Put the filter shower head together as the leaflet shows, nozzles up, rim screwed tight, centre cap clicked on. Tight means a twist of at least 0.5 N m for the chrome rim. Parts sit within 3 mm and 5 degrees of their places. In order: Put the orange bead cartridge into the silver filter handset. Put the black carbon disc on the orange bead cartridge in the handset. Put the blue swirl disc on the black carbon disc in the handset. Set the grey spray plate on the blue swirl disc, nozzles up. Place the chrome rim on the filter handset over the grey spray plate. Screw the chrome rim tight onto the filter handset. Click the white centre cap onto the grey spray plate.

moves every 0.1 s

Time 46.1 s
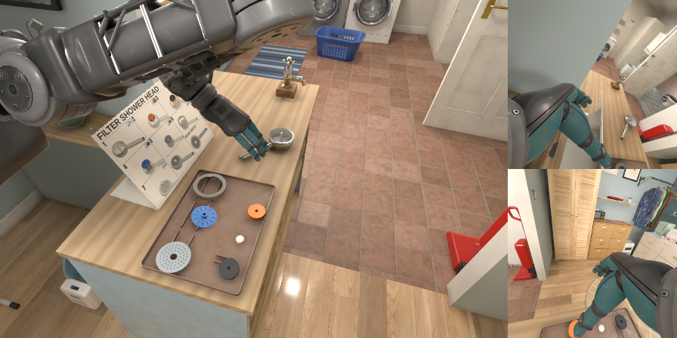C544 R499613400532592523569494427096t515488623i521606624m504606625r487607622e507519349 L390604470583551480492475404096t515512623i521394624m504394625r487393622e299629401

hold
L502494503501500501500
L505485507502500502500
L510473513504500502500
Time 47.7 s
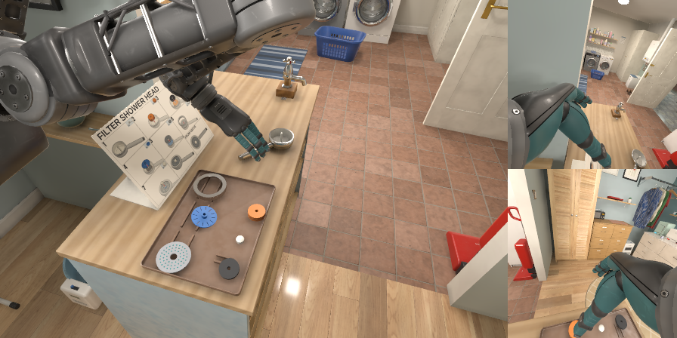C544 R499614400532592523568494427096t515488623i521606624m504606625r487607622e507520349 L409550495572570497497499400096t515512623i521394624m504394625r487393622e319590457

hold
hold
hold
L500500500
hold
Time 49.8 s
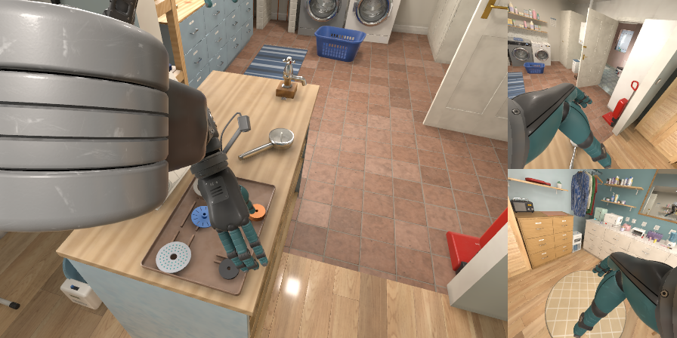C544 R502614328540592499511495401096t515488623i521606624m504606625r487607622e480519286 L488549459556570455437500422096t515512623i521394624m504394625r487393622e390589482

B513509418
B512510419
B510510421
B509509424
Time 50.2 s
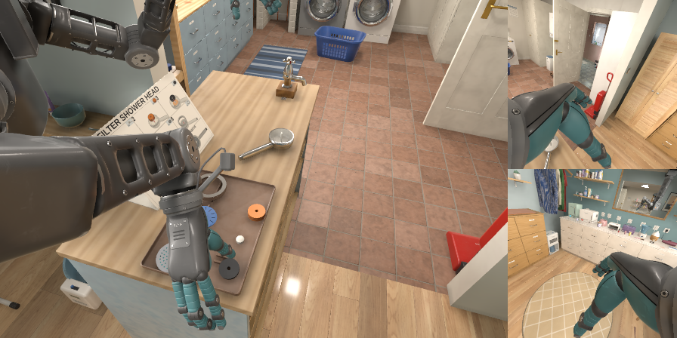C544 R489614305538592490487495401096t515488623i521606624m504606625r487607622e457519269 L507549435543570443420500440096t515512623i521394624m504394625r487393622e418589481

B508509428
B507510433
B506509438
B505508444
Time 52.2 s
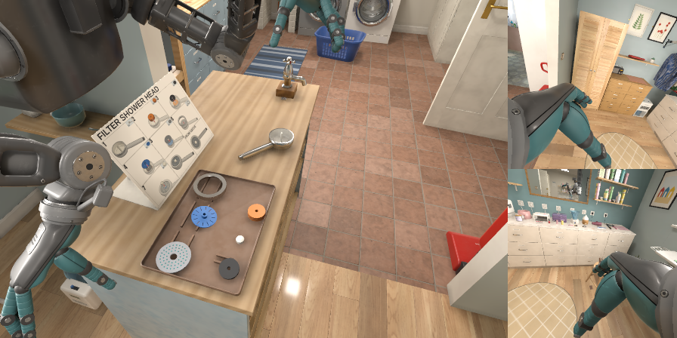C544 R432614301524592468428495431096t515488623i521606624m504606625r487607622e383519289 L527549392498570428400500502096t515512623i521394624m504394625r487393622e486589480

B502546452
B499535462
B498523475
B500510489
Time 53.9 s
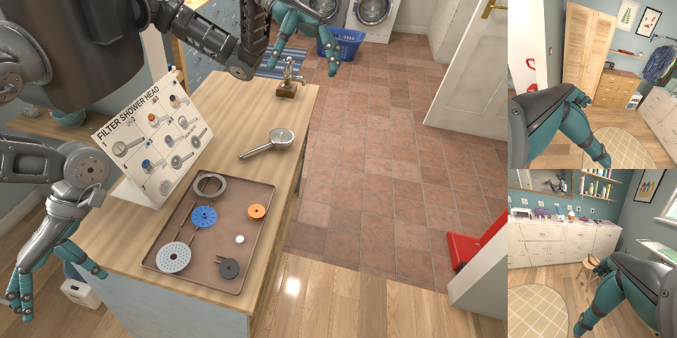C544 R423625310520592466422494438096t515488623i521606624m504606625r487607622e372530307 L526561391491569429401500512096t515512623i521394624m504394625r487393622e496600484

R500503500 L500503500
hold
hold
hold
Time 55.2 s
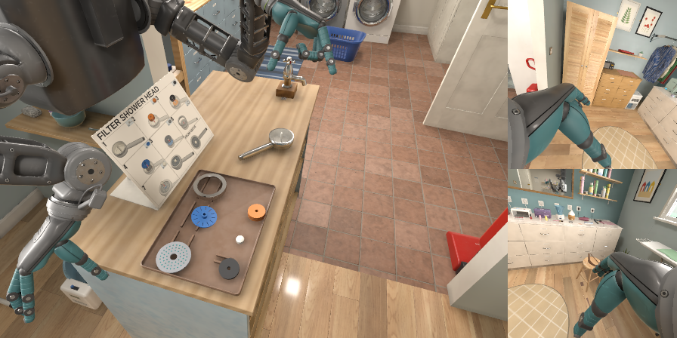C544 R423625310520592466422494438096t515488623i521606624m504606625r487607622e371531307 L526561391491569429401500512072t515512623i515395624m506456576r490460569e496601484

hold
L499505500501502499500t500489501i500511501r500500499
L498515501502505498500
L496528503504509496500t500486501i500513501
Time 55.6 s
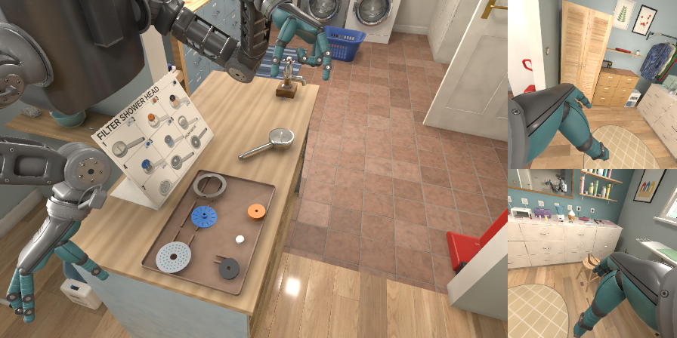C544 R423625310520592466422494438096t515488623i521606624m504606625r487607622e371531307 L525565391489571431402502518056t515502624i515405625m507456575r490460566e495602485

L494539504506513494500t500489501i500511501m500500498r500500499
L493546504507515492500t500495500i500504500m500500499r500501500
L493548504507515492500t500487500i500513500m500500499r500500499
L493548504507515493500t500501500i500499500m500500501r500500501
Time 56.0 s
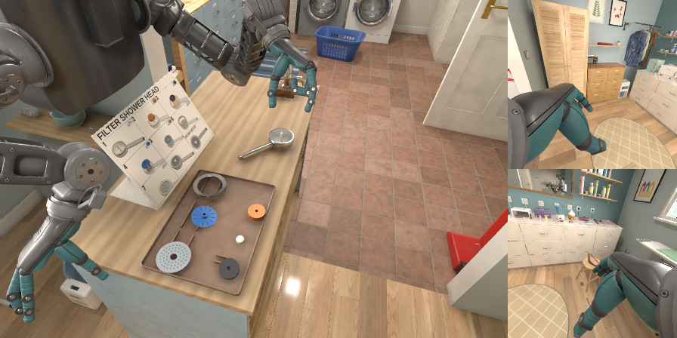C544 R423625310520592466422494438096t515488623i521606624m504606625r487607622e371531307 L522585394484580442408510539037t515490625i515418626m507456574r490460565e491611496

L493547504507516493500i500496500
L492547504507516492500
L492548504508516492500t500503499
L493548504508516492500
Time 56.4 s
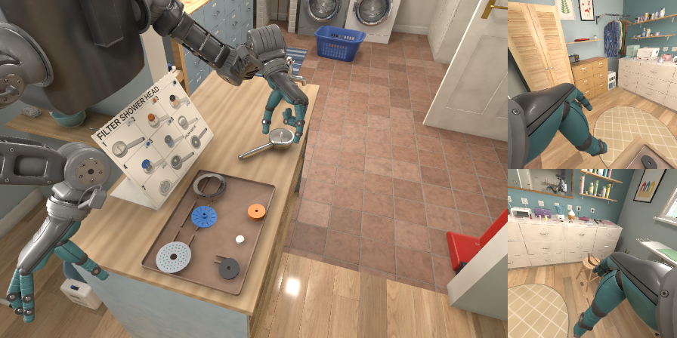C544 R423625310520592466422494438096t515488623i521606624m504606625r487607622e371531307 L519606396481588456422514561046t515495625i515411626m507456574r490460567e486616505

L493547504507515493500
L492547504507515493500
L492548504507515492500
L492548504507516492500
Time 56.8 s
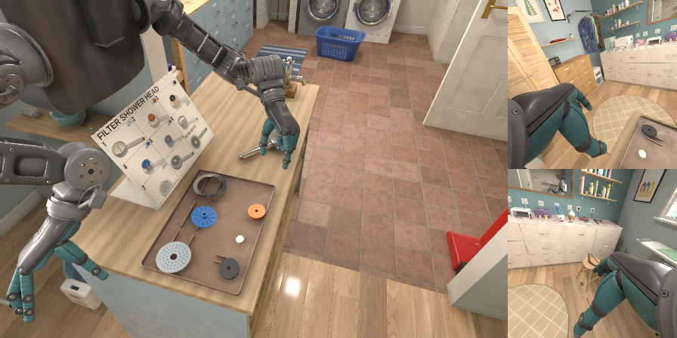C544 R423625310520592466422494438096t515488623i521606624m504606625r487607622e371531307 L515627398483594469440515579047t515496624i515411626m507456574r490460567e482619512

L492548504507516493500
L492547503507515493500
L492548504508515492500
L491548504508516492500
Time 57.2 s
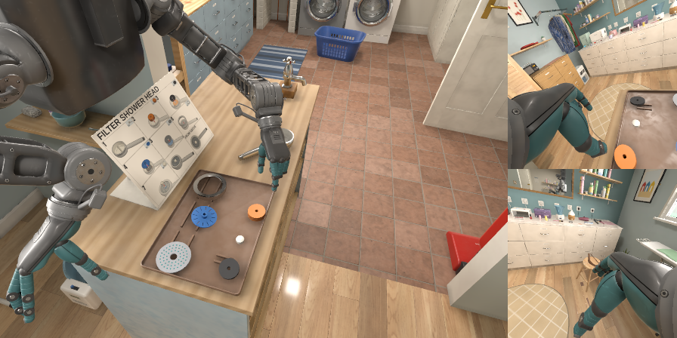C544 R423625310520592466421494438096t515488623i521606624m504606625r487607622e371531307 L512649400489598484462511592047t515496624i515411626m507456574r490460567e480620515

L491548504507516493500
L492546504507515493500
L492542504506513493500
L494534503505511494500
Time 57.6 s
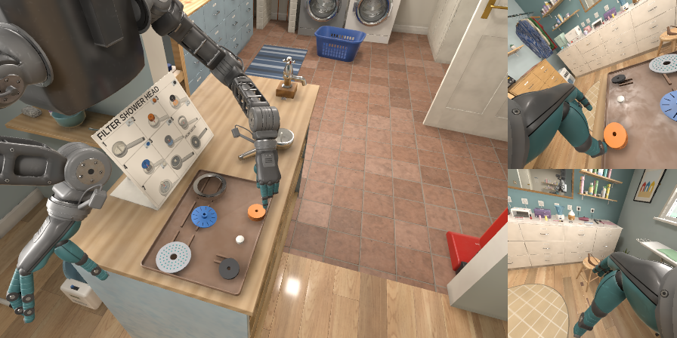C544 R423625310520592466421494438096t515488623i521606624m504606625r487607622e371531307 L509666402496600494481505598047t515496624i515411626m507456574r490460567e479621514

L495526502504508496500
L498516501503505497500
hold
hold
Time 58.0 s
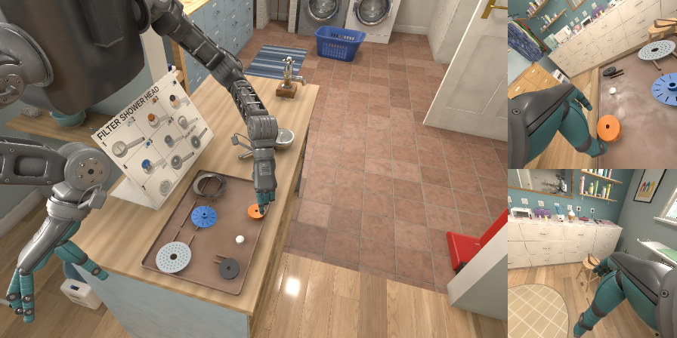C544 R423625310520592466422494438096t515488623i521606624m504606625r487607622e371531307 L508674403500600498490502599047t515496624i515411626m507456574r490460567e479622513

hold
hold
hold
L500500499
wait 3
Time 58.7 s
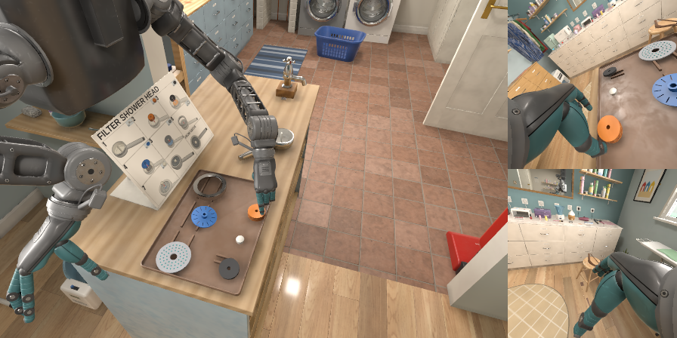C544 R423625310520592466422494438096t515488623i521606624m504606625r487607622e371531307 L508674402500600498490502599047t515496624i515411626m507456574r490460567e479622513

L494513500
L489524500
L490519501
hold
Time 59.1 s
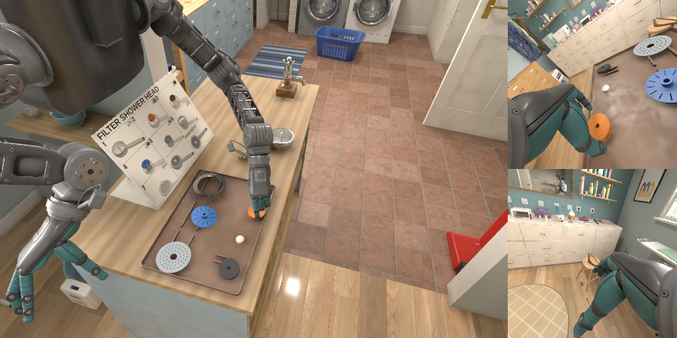C544 R423625310520592466421494438096t515488623i521606624m504606625r487607622e371531307 L505680402500600498490502599047t515496624i515411626m507456574r490460567e476624512

hold
L500500500
hold
hold
L500504500
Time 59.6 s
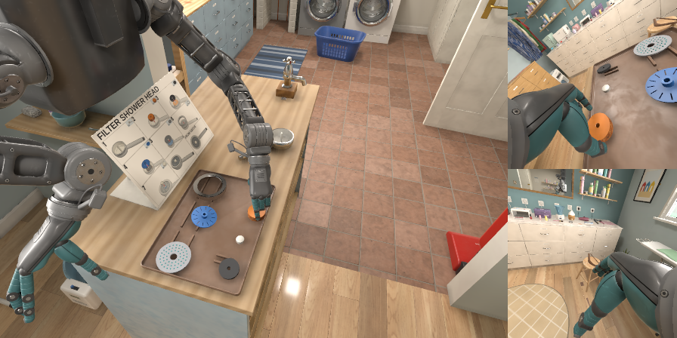C544 R423625310520592466422494438096t515488623i521606624m504606625r487607622e371531307 L505680402500600498490502599047t515496624i515411626m507456574r490460567e476624513

L500507500
L499508500
L500508500
L500506500
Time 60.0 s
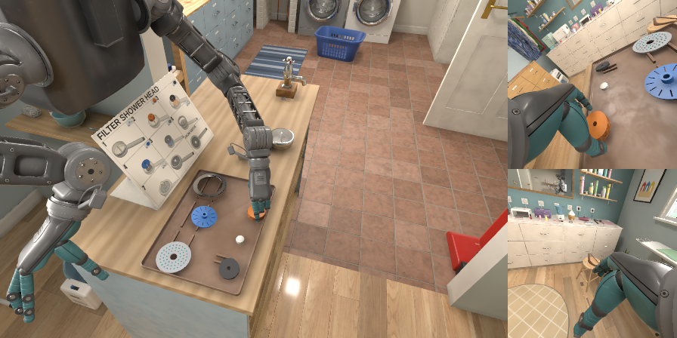C544 R423625310520592466422494438096t515488623i521606624m504606625r487607622e371531307 L505684402500600498490502599047t515496624i515411626m507456574r490460567e475625512

L500504499
hold
L500501500
hold
hold
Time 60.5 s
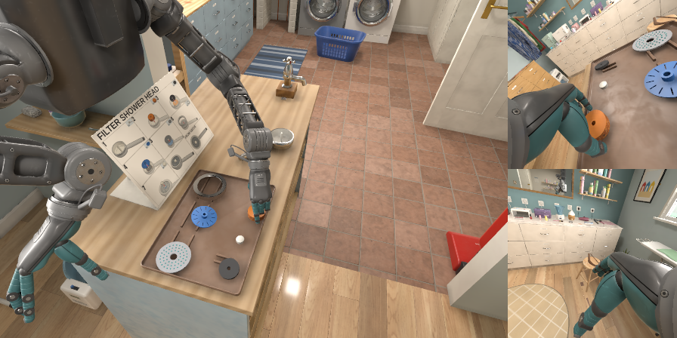C544 R423625310520592466422494438096t515488623i521606624m504606625r487607622e371531307 L505685402500600498490502599047t515496624i515411626m507456574r490460567e475625512

Lt500494501i500504500
L501500500
Lt500495500i500504500
Li500504500
Lt500498500i500504500
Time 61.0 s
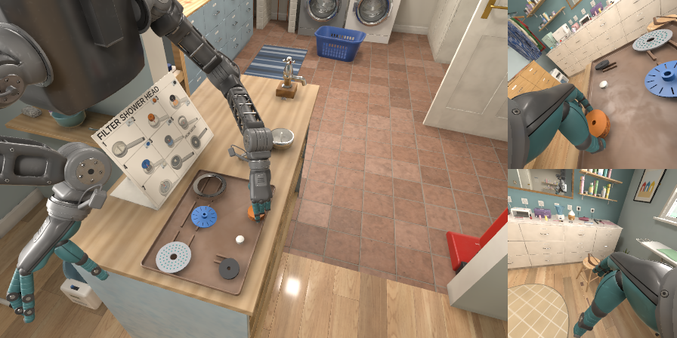C544 R423625310520592466422494438096t515488623i521606624m504606625r487607622e371531307 L505685402500600498490502599039t515490625i515415626m507456574r490460567e475625512

Lt500497500i500504500
Lt500496500i500504500
Li500505500
Lt500496500i499500500
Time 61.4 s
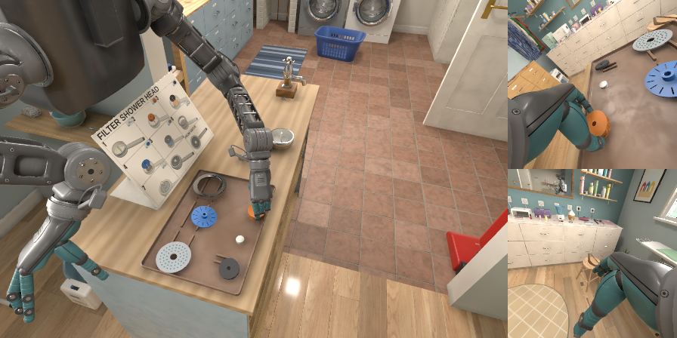C544 R423625310520592466422494438096t515488623i521606624m504606625r487607622e371531307 L505685402500600498490502599034t515487625i515420626m507456574r490460567e475625512

Lt500497500i500503500m500500499r500500499
Lt500493499i500508499m500500497r500500497
Lt500490499i501513499
Lm500500497r500500497
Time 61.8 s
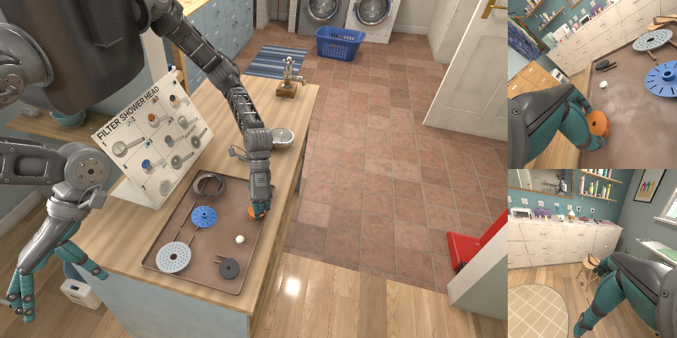C544 R423625310520592466422494438096t515488623i521606624m504606625r487607622e371531307 L505685402500600498490502599032t515486624i515422626m507456572r490460564e475625512

Lt501487498i502513498m500500497r500500497
L500498500m500500497r500500497
L500488501i501512498m500500497r500500497
L502477504m500500497r500500497e508492509
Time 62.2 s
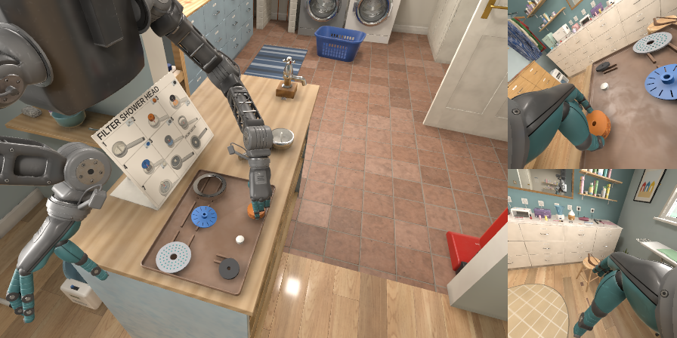C544 R423625310520592466422494438096t515488623i521606624m504606625r487607622e371531307 L505683402500600498490502599032t515486624i515422625m507456568r490460560e476624512

L506469517
L511467531m500500497r500499497
L514477543
L515488549
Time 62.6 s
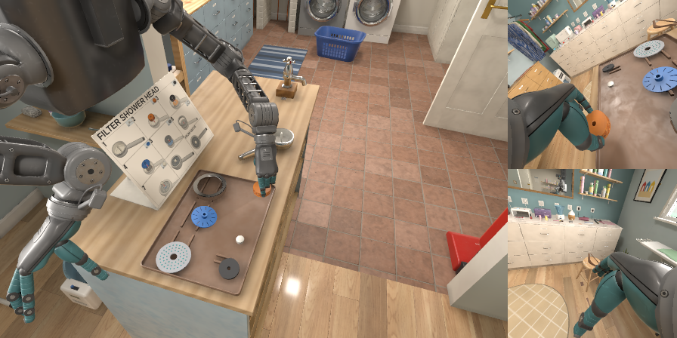C544 R423625310520592466422494438096t515488623i521606624m504606625r487607622e371531307 L509670414501600498490502599032t515486624i515422625m507456565r490459557e479618524

L516494552m500499498r500499499
L517494552
L517495552
L517496553
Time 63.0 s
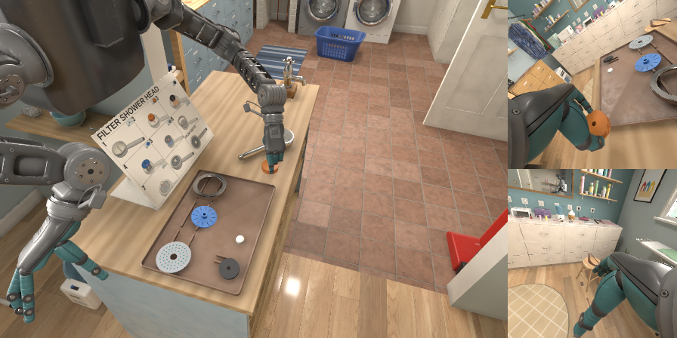C544 R423625310520592466422494438096t515488623i521606624m504606625r487607622e371531307 L517668440501600498490502599032t515486624i515422625m507455563r490458556e476609542

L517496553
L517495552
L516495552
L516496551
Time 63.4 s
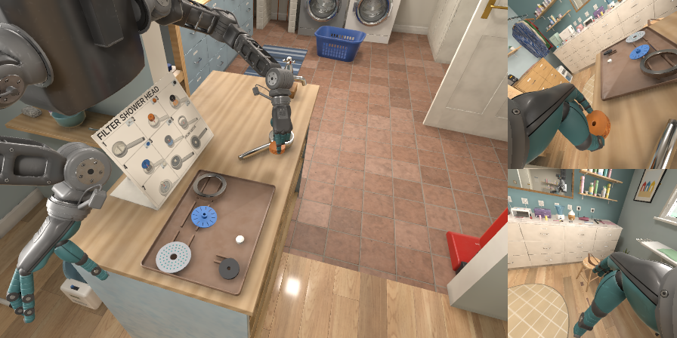C544 R423625310520592466422494438096t515488623i521606624m504606625r487607622e371531307 L523666460500600498490502599032t515486624i515422625m507455563r490458556e472597555

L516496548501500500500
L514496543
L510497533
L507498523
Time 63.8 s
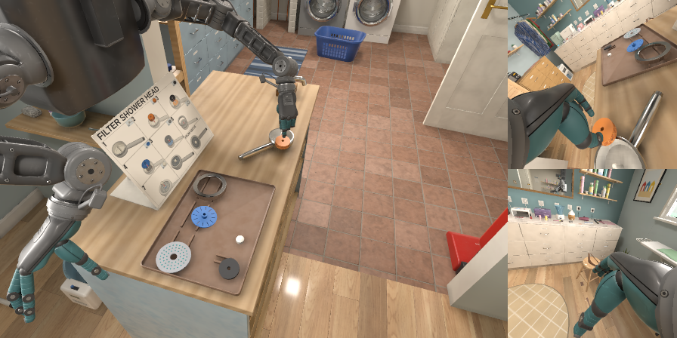C544 R423625310520592466422494438096t515488623i521606624m504606625r487607622e371531307 L530664479500600499490501599018t516477623i516432624m507455563r490458556e468589562

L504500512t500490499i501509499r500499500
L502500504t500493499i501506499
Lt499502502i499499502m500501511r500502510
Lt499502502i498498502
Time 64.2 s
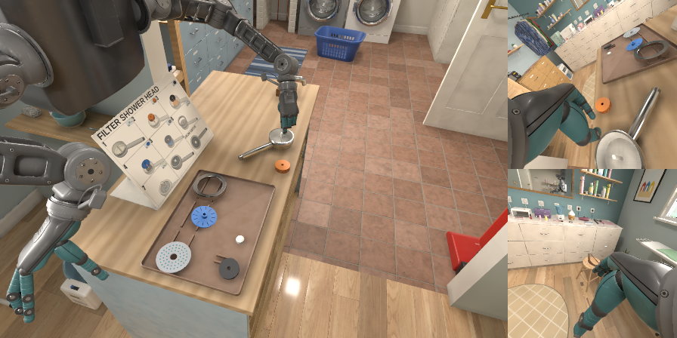C544 R423625310520592466422494438096t515488623i521606624m504606625r487607622e371531307 L531664481500600499490501599011t515472623i516435625m507457569r490459561e468588563

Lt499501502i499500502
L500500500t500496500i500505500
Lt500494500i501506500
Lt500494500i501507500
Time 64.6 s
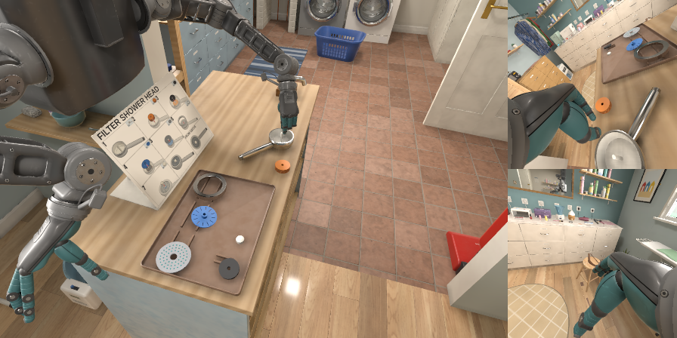C544 R423625310520592466422494438096t515488623i521606624m504606625r487607622e371531307 L531664481500600499490501599006t515469624i516440626m507456574r490460566e468588563

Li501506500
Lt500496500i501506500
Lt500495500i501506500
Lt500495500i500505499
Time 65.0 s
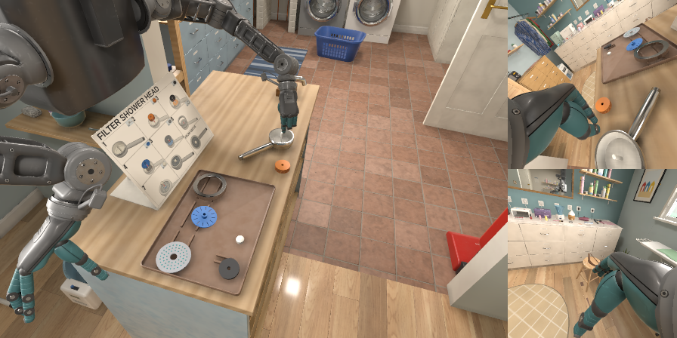C544 R423625310520592466422494438096t515488623i521606624m504606625r487607622e371531307 L531664481500600499490501599000t515463625i517447626m507456574r490460566e468588563

L501501495t500510500i499490500
L502504486500498500500t500523500i498473500
L503509473499496500500t500532500i499465500
L505514462499495500500
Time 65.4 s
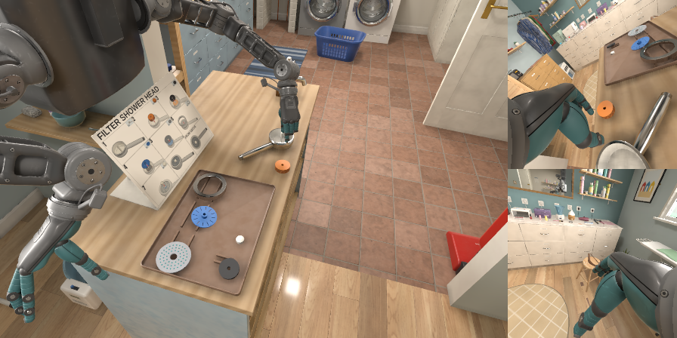C544 R423625310520592466421494438096t515488623i521606624m504606625r487607622e371531307 L532667473500600498486502599036t515488625i515418626m507456574r490460566e469592559

L506518458500494500500i500488499
L505522461500494500500
L503523472500495500500
L501521485500497499500
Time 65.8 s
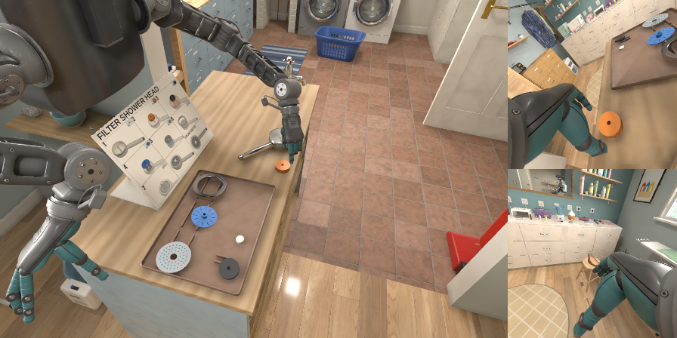C544 R423625310520592466421494438096t515488623i521606624m504606625r487607622e371531307 L533676458500600498478501598047t515496625i515411625m507456574r490460566e473604549

L500516494499498499500
L500509499
hold
hold
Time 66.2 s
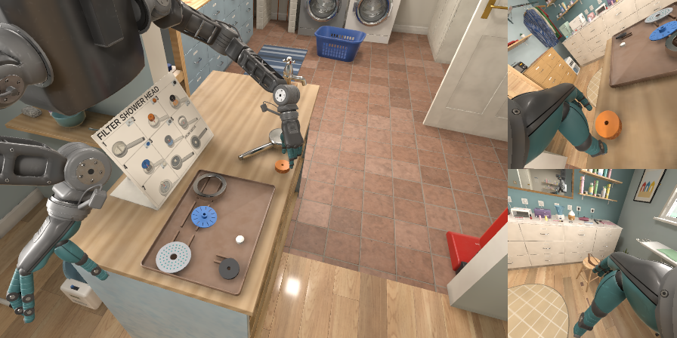C544 R423625310520592466422494438096t515488623i521606624m504606625r487607622e371531307 L534680458500600498477502597047t515496625i515411625m507456574r490460566e473606547

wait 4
L500500501
hold
hold
hold
L494503498
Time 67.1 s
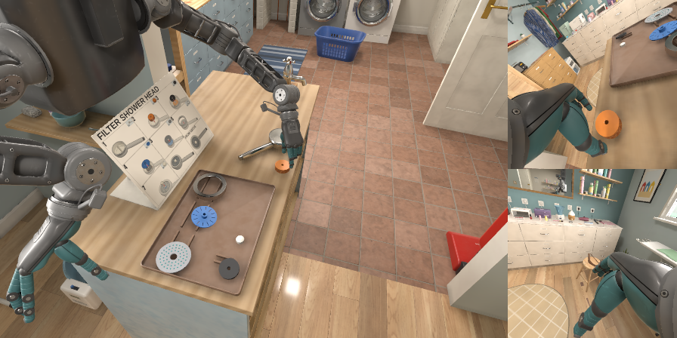C544 R423625310520592466422494438096t515488623i521606624m504606625r487607622e371531307 L534680458501600498477502597047t515496625i515411625m507456574r490460566e473606547

L489507496
L489511496
L493513498
L496512499
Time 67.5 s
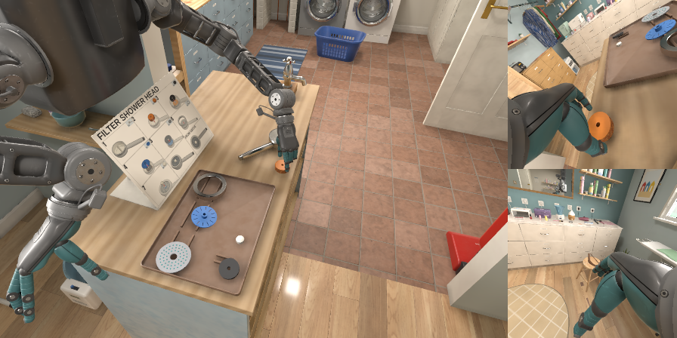C544 R423625310520592466422494438096t515488623i521606624m504606625r487607622e371531307 L530683457501600498477502597047t515496625i515411625m507456574r490460566e472608547

L498508500
L500504500
hold
hold
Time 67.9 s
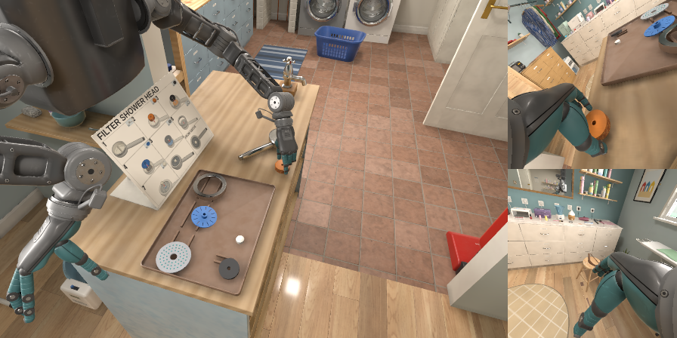C544 R423625310520592466422494438096t515488623i521606624m504606625r487607622e371531307 L529686457501600498477503597047t515496625i515411625m507456574r490460566e471609546

hold
Lt500496500i500505500
hold
Li500505500
Lt500497500i500505500
Lt500497500i500505500
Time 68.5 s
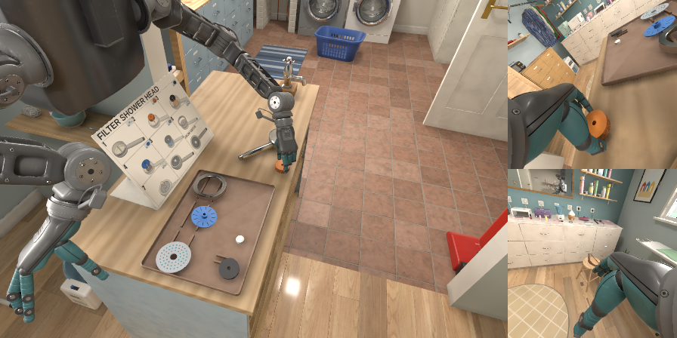C544 R423625310520592466422494438096t515488623i521606624m504606625r487607622e371531307 L529686457501600498477503597040t515492625i515418625m507456574r490460566e471609546

Lt500497500i500505500
Lt500497500i500505500
Lt500497500i500505500
Lt500501500i499500500
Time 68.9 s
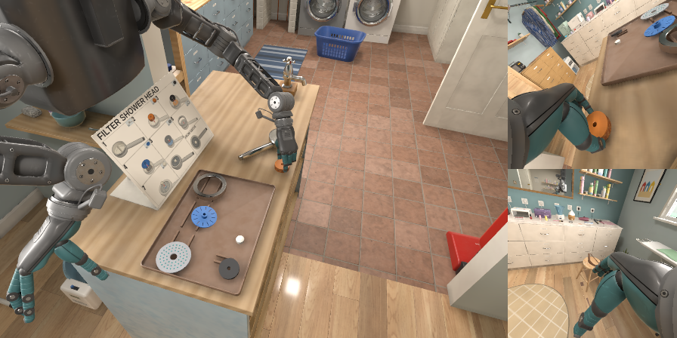C544 R423625310520592466422494438096t515488623i521606624m504606625r487607622e371531307 L529686457501600498477503597035t515489625i515423625m507456574r490460566e471609546

Lt500497500i500504500
Lt500492499i501508499m500500498r500500498
Lt501488499i502511498m500500497r500500497
Lm500500497r500500497
Lt500487499i501512498m500500497r500500497
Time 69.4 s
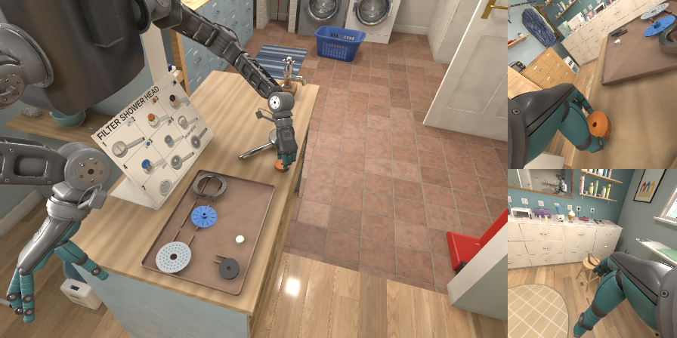C544 R423625310520592466422494438096t515488623i521606624m504606625r487607622e371531307 L529686457501600498477502597033t515489624i516424625m507456571r490460563e471609546

Lm500500497r500500497
Lm500500497r500500497
Lt501487499m500500497r500500497
L500495500
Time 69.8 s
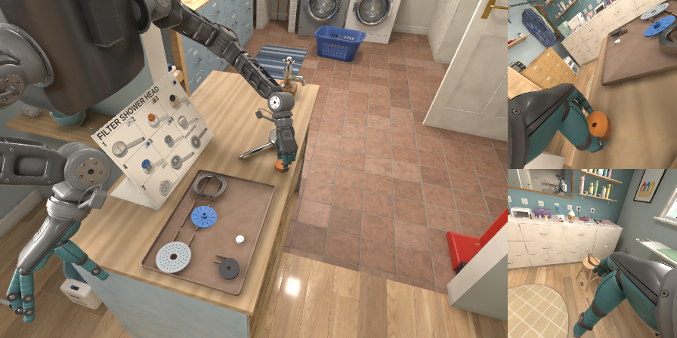C544 R423625310520592466422494438096t515488623i521606624m504606625r487607622e371531307 L529686457501600498477502597033t515488624i515424625m507456567r490459559e471609546

L500487500m500500497r500499498
L501476504500499500500
L502467510500497500500m500500497r500499498
L504466519500494500500
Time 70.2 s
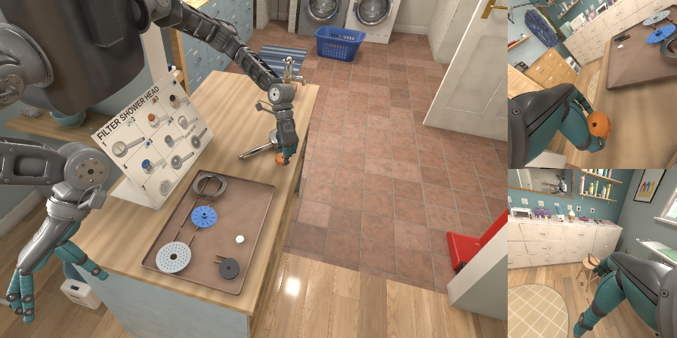C544 R423625310520592466422494438096t515488623i521606624m504606625r487607622e371531307 L529679458501600498476502597033t515488625i515424625m507456564r490459557e471604551

L505471528500493500500
L505479533500493500500m500499499r500498499
L506485533500493501500
L506490528500494501500
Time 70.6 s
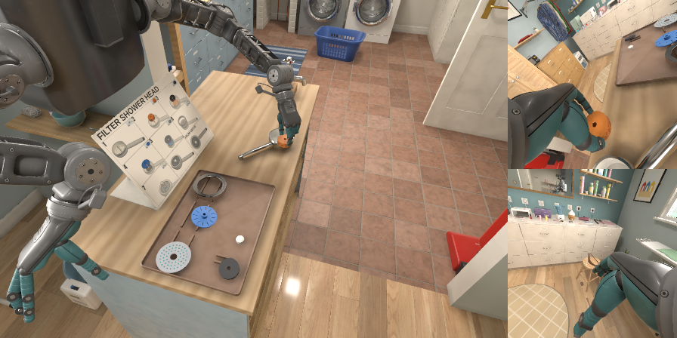C544 R423625310520592466422494438096t515488623i521606624m504606625r487607622e371531307 L532667472501600498465502594034t515488625i515424625m507455562r490457555e468592560

L504493521500496500500
L502496514501497500500
L501498506
L500500501500500500500
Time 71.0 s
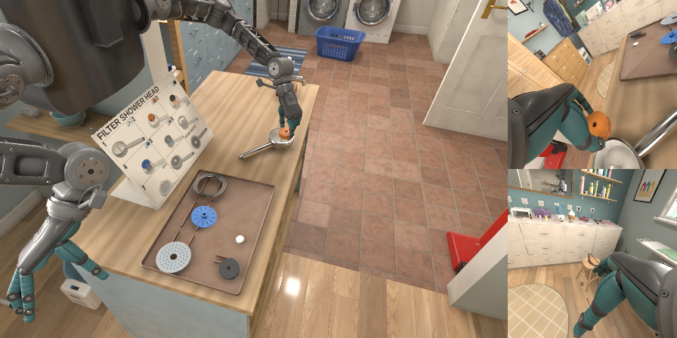C544 R423625310520592466422494438096t515488623i521606624m504606625r487607622e371531307 L533665478501600499460502592034t515488625i515424625m507455562r490456555e467587563

L500500500
hold
hold
L499501507
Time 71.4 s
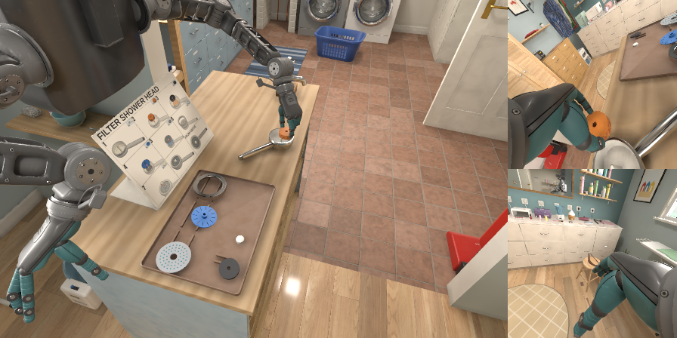C544 R423625310520592466421494438096t515488623i521606624m504606625r487607622e371531307 L533665478501600498461502592034t515488625i515424625m507455562r490456555e467587563

L497503516
L495504525
L495506529
L496510526
